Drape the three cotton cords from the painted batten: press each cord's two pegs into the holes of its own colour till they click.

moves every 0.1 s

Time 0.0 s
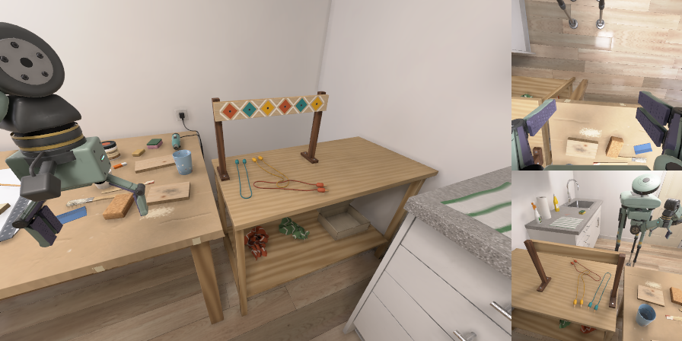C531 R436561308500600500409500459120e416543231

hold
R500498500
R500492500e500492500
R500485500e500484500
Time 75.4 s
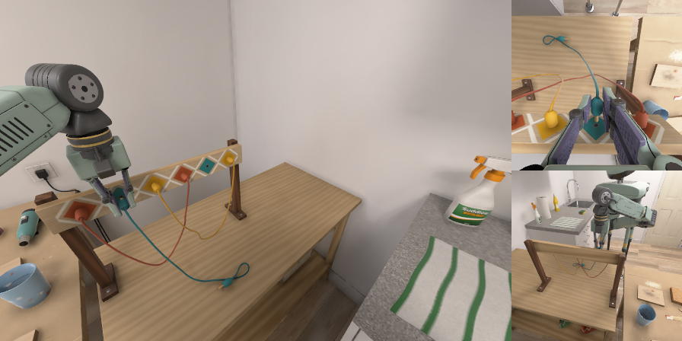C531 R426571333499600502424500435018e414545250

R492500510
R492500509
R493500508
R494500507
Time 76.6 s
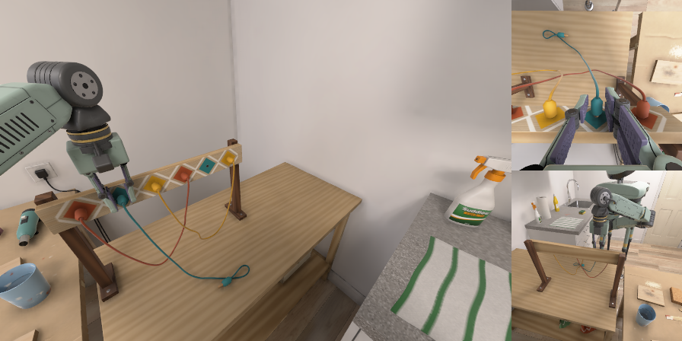C531 R424570336498600502424500435028e415545252

R502495482
R497498487500500500500
R493501494
R491503503
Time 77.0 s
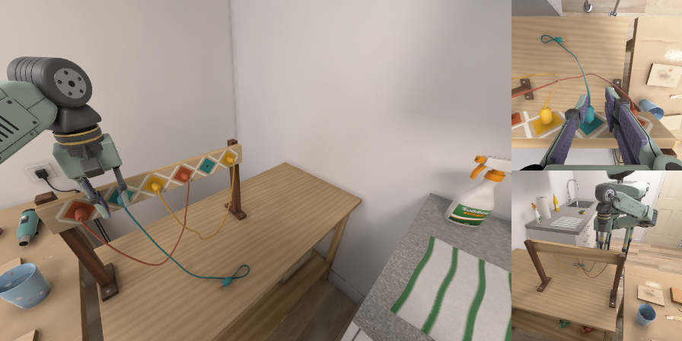C531 R424569330498600502424500435028e414545248

R490503509
R489503512
R487504514
R488505513
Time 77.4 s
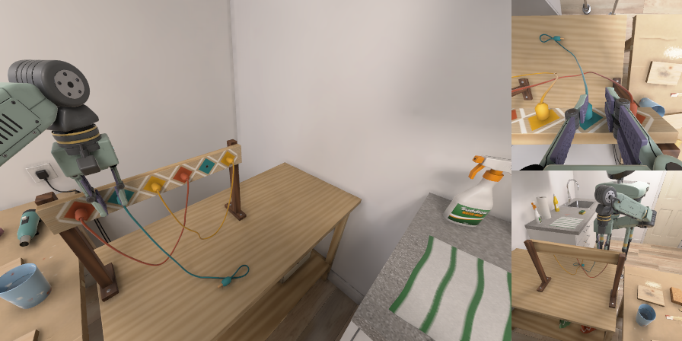C531 R421569333500600500423500437028e413546252

hold
hold
hold
hold
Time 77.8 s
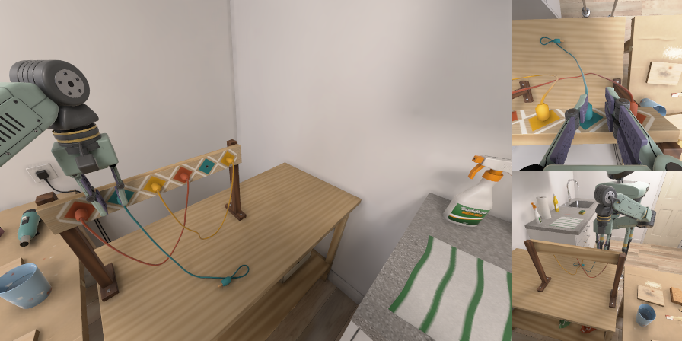C531 R420569333501600499422500438028e413546253

hold
hold
hold
hold
hold
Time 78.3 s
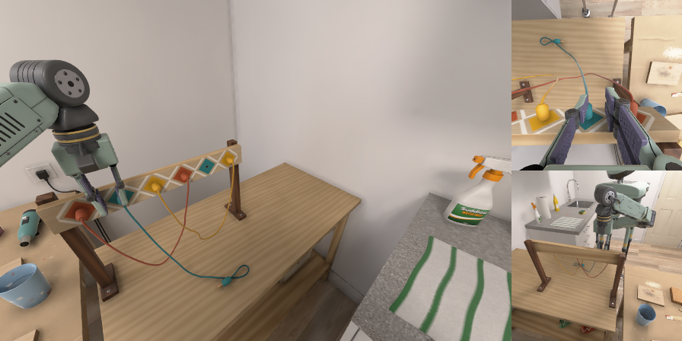C531 R420569333501600499422500438028e413546253

hold
hold
hold
hold
hold
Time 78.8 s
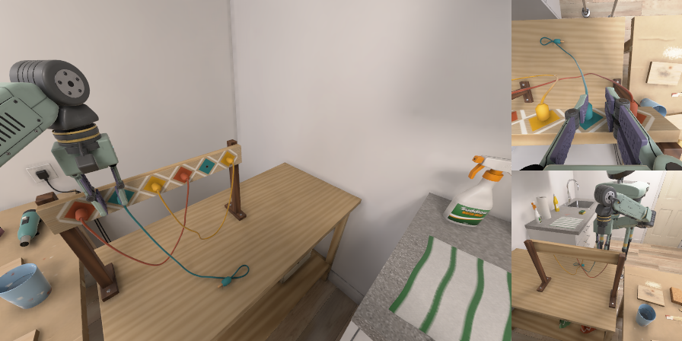C531 R420569333501600499422500438028e413546253

R500503499
R510502488
R524505478502494502500e501495472
R535508474502490501500e502495472
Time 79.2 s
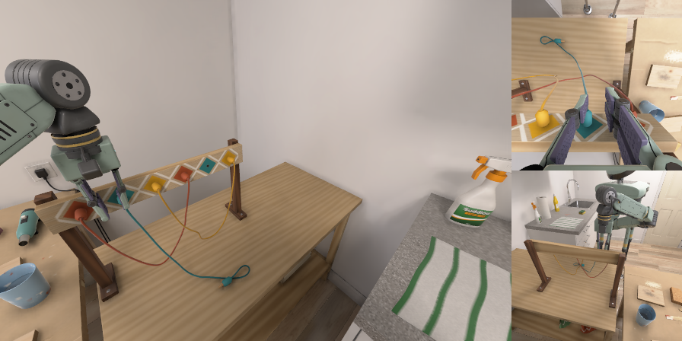C531 R426570328499600502425500434028e414545245

R538523485501481501500
R538538498500473500500
R540547506499469499500
R540547507500469499500e498504513
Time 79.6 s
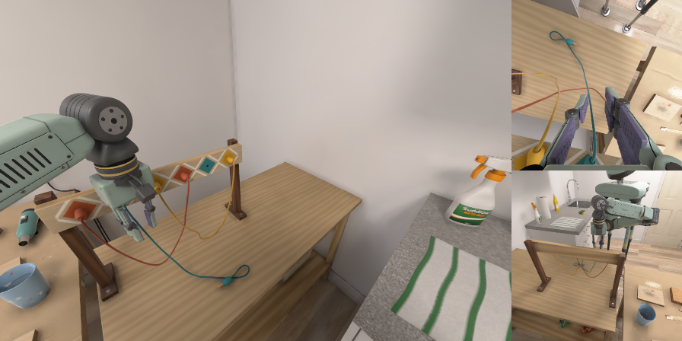C531 R441583325497600501451500413028e415543242

R540548507500468499500e495511519
R539548507500468499500e492521526
R540548507500468499500e495517529
R540548507501468500500e497518532
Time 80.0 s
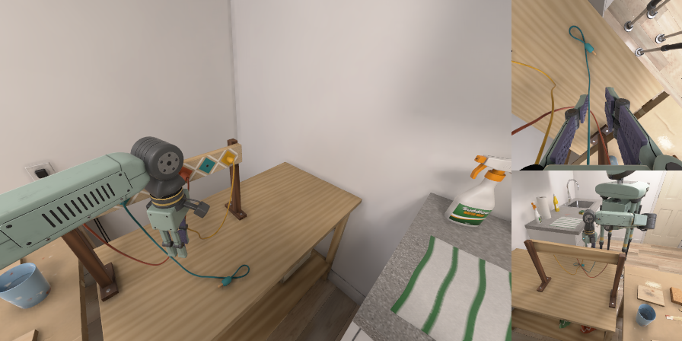C531 R458603328497600500494499400028e413549252

R539547507501468500500e499517534
R537545507501469499500e502514534
R535542506500471499500
R531536505500475500500
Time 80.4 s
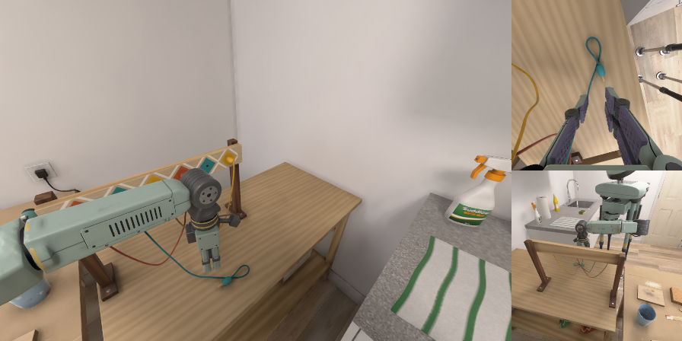C531 R473622331497600499538500407028e413554266

R526530504501479500500
R520524504501483500500
R512515502500489499500
R508509502500493499500
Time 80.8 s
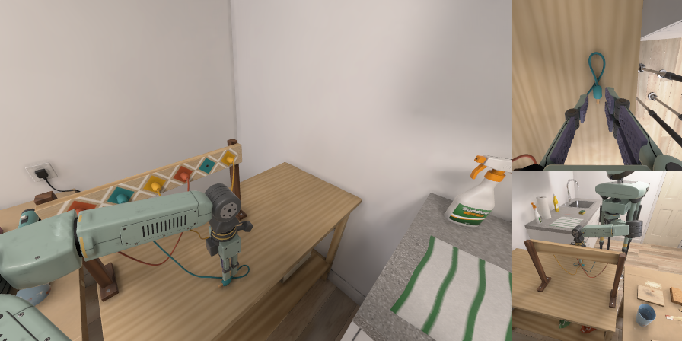C531 R482632333497600498558500419028e416555276

R504505501
R502502500500498500500
hold
R500500500
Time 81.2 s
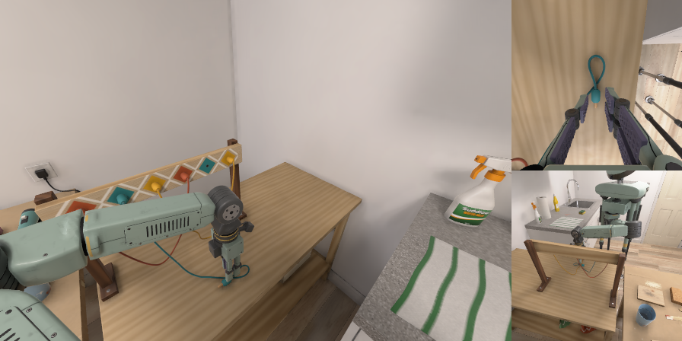C531 R483634333498600498562500422028e417556277

hold
hold
R500510500
R499519500
R499523500
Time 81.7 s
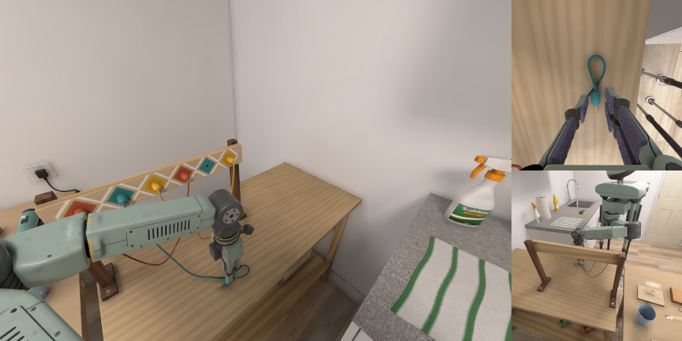C531 R483638333498600498562500422028e417558278

R499520500
R500514499
R499509500
R500504500501499500500
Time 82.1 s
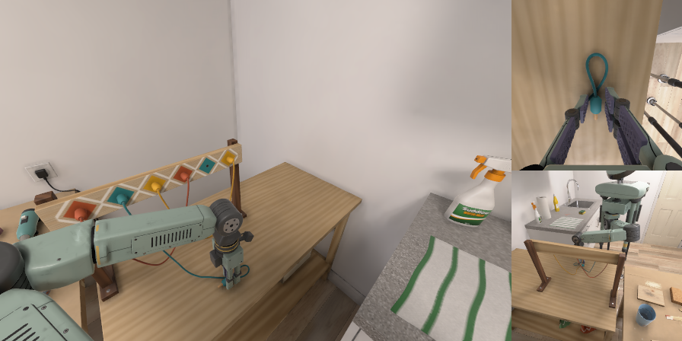C531 R483644333498600498562500422028e416561279

R500502500
R500501500500500500500
hold
hold
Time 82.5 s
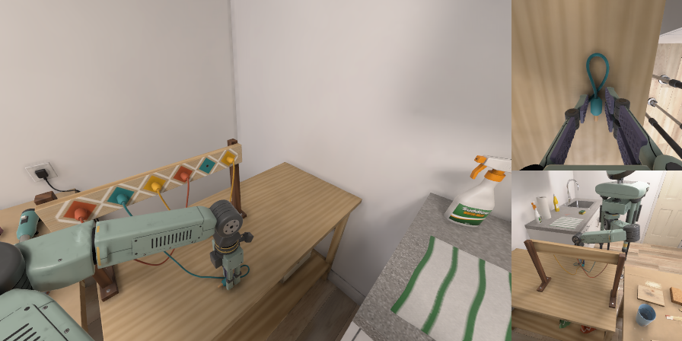C531 R483645333498600498563500422028e416561279

R500500500500500500472
hold
hold
hold
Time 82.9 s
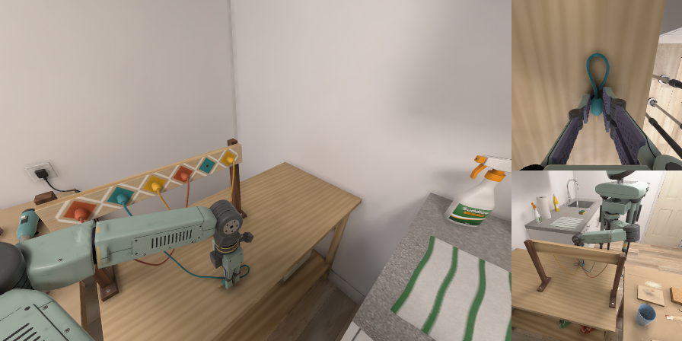C531 R483645333498600498563500422019e416561279

hold
hold
hold
hold
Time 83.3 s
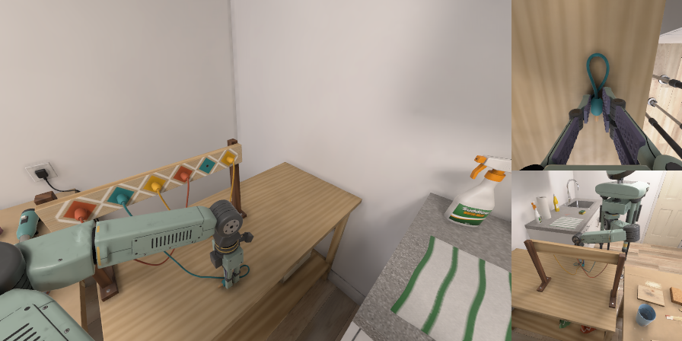C531 R483645333498600498563500422019e416561279

R500484500
R500467501500502500500
R499453504500508500500
R500449509500516500500
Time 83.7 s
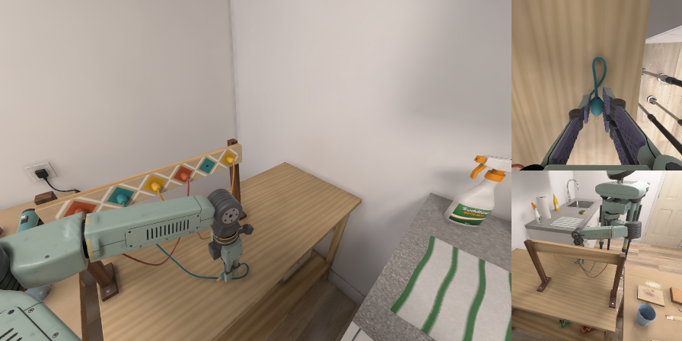C531 R483636333498600499561500421019e417556277

R499445517500527500500
R499444523499536500500
R499443527499542500500
R500445528500544501500
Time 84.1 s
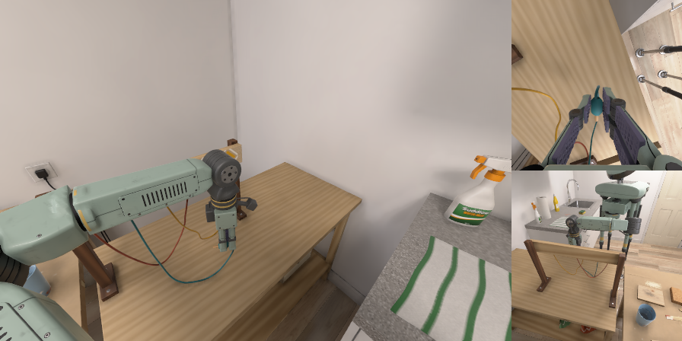C531 R482611342498600499516500401019e419551279

R500443528500545501500
R500443527500544500500
R499443528500544500500
R497446529500543500500
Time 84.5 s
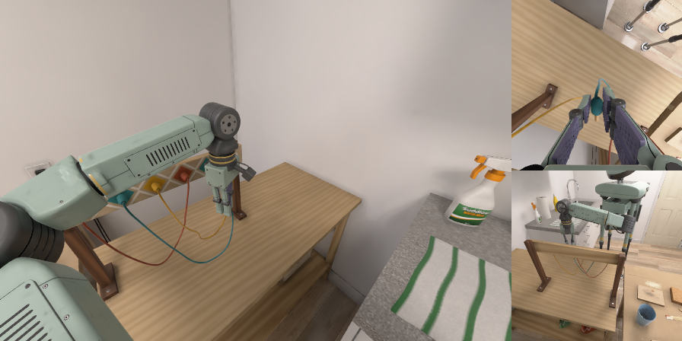C531 R482587353498600501454500411019e425548287

R493455530501534501500
R487465531501525501500
R483478528500514501500
R482488524500506500500
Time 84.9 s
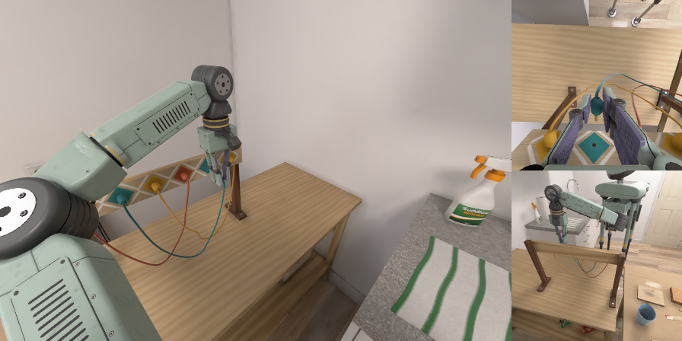C531 R478572365498600502425500434019e432546295

R486495517
R491498510
R496499505
R498499503
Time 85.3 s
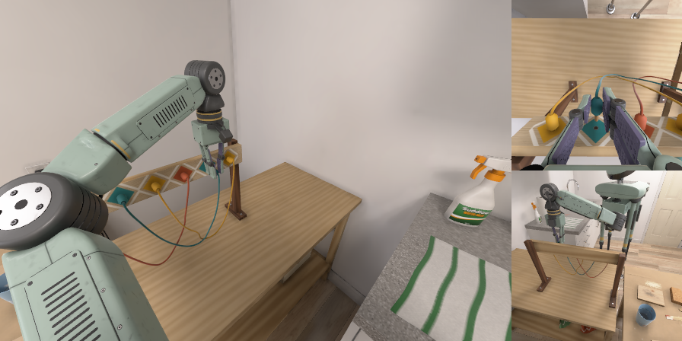C531 R473570370499600502424500435019e434545297

hold
hold
hold
hold
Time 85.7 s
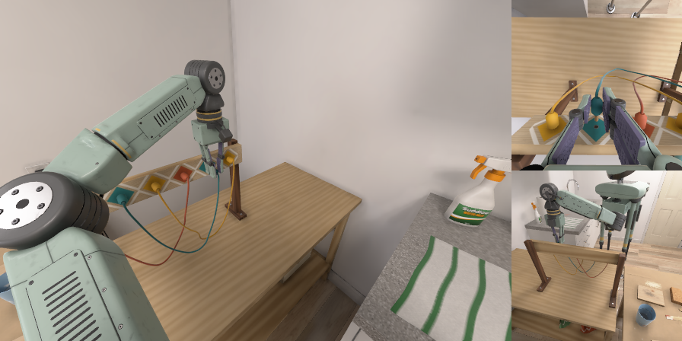C531 R473570371498600502424500435019e434545297

hold
hold
R497500504
R494501508
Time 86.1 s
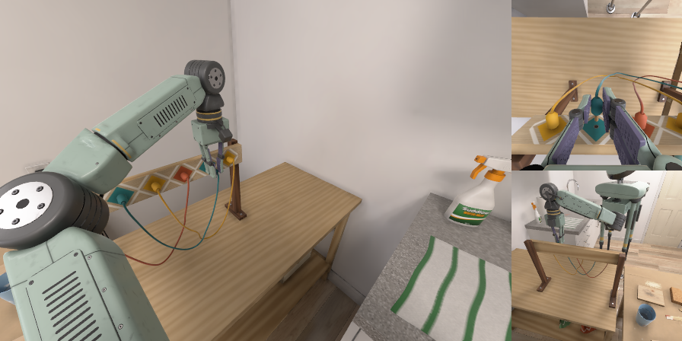C531 R473570371498600502424500435019e434545297

R492501510
R492500509
R492500509
R493500509
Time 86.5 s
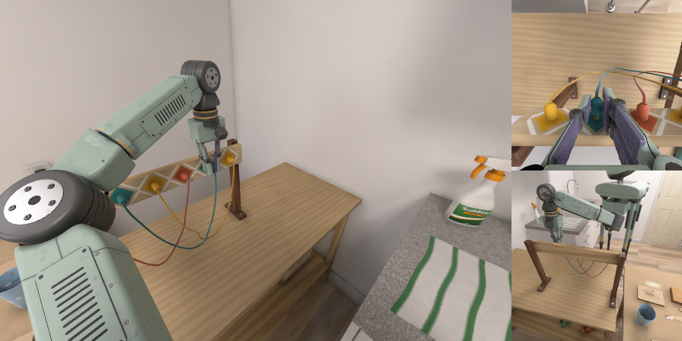C531 R470570375499600502424500435019e436546299

R494500507501500501500
R497500504501500501510
R497500504502500501509
hold
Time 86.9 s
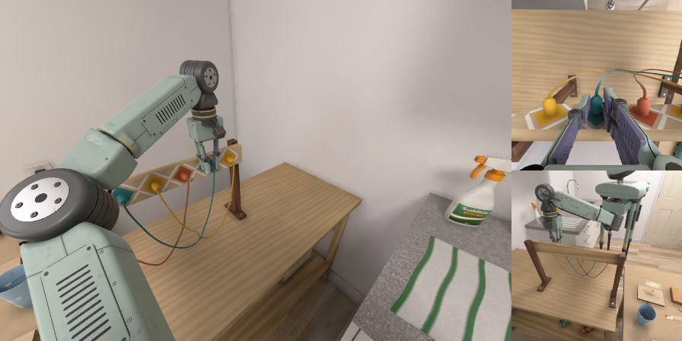C531 R468570377498600502424500435024e436546300

hold
R502499498500500500500
R505499494
R507498489
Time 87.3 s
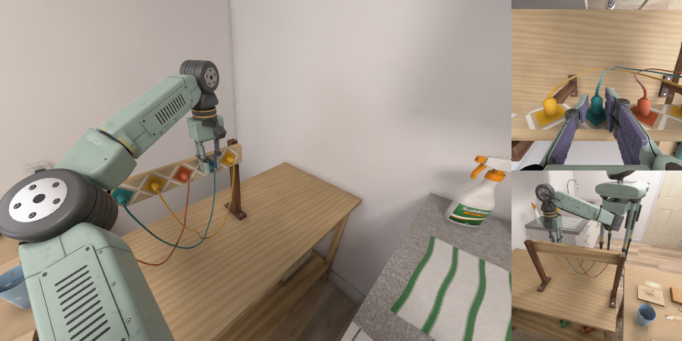C531 R469570376498600502424500435028e436546299

R506496484
R502495482
R497498486
R493501494
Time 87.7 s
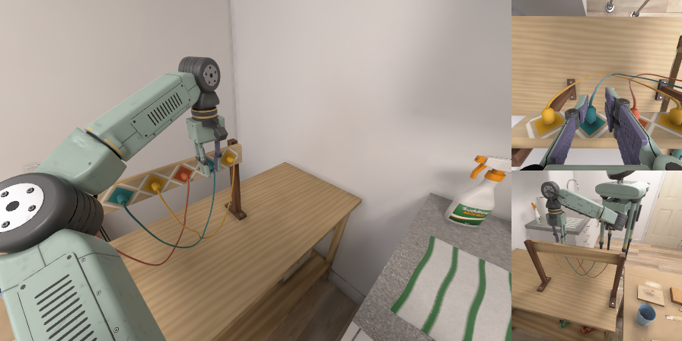C531 R470568369498600503424500435028e433545295

R491503503
R489503509
R488503512
R485504514
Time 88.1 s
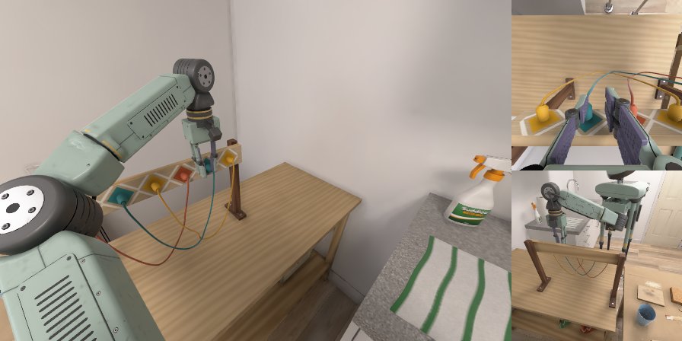C531 R467569371499600502423500436028e432546296

R487505512
hold
hold
hold
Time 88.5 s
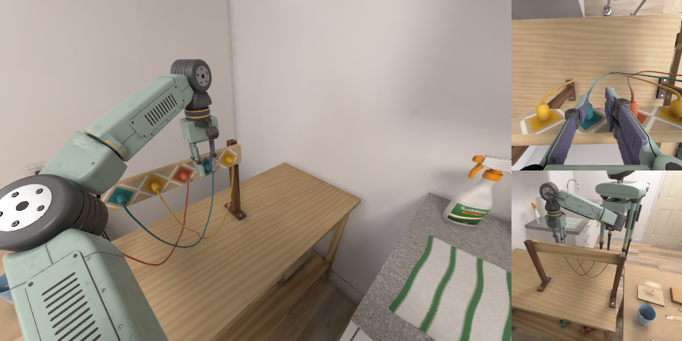C531 R466569372501600500422500438028e433546298

R497504499
R506502489503496503506
R515499477
R522494468502499502516
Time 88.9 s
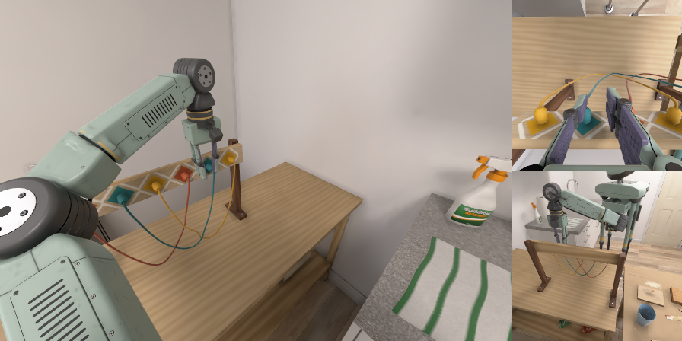C531 R470569367499600502423500436034e431545293

R518493471502499502500
R512495476501499501518
R508496479501500501500
R507495481501500501519
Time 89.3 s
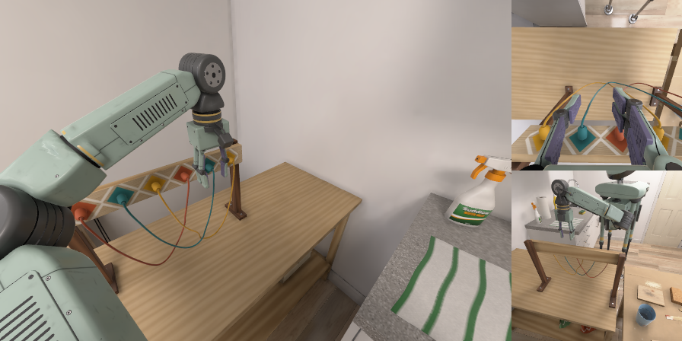C531 R475567356497600505424501435056e428543288

R506495482501500501500
R506496483501500501517
R505496483
R505496484500500501512
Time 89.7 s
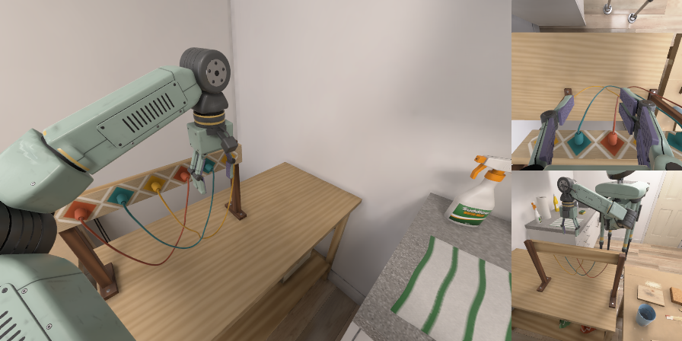C531 R478565349495600507424501435078e426542284

R504497487500500501500
R503498491501500501500
R502499495
R501499498
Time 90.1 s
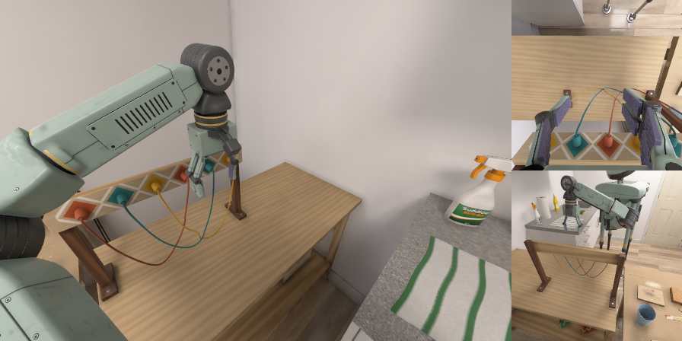C531 R479564345494599508424500435083e426541281

hold
hold
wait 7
R500500499
hold
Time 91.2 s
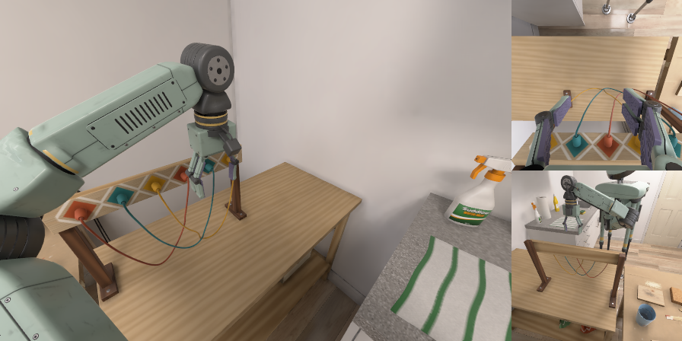C531 R479564345494599508424500435083e426541281

hold
hold
hold
hold
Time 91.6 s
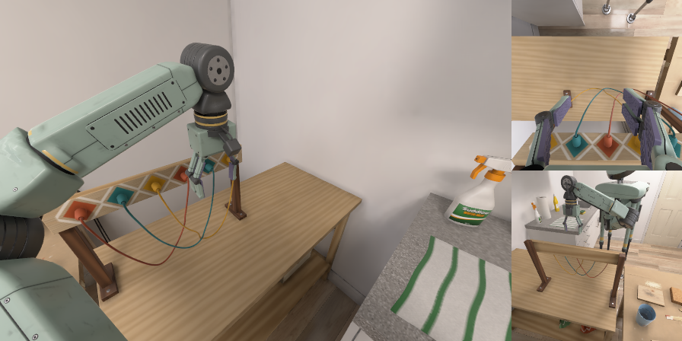C531 R479564344494599508424500435083e426541281

done
